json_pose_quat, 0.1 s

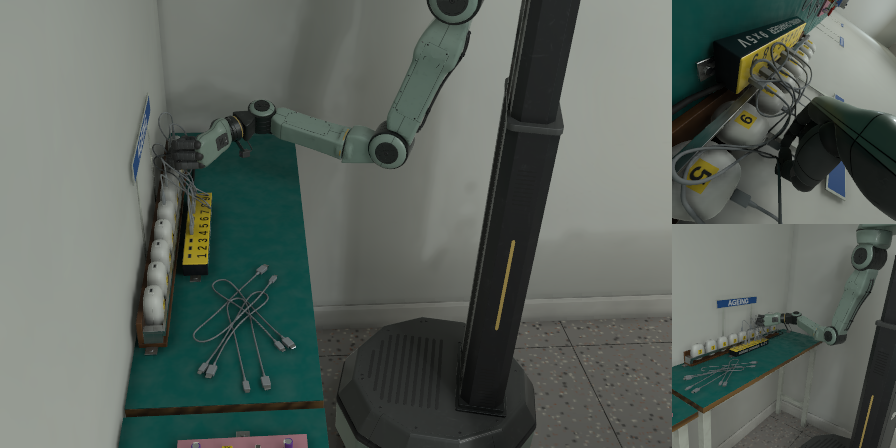R 737 85 138, 98 14 -13, -15 99 -2, 0, tips 21 47 129, 25 63 131, 8 54 76, -13 52 68. Base. Camera 91 1732 1114, 11 -82 -56, -99 -16 4
{"arm": {"position": [0.737, 0.085, 0.138], "rotation": [0.659, -0.063, 0.748, 0.039], "gripper": 0.000, "thumb": [0.021, 0.047, 0.129], "index": [0.025, 0.063, 0.131], "middle": [0.008, 0.054, 0.076], "ring": [-0.013, 0.052, 0.068]}, "base": [0.000, 0.000, 0.000]}

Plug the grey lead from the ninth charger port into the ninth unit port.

{"arm": {"position": [0.737, 0.085, 0.133], "thumb": [0.023, 0.051, 0.127], "index": [0.026, 0.058, 0.128], "middle": [0.008, 0.053, 0.076]}}
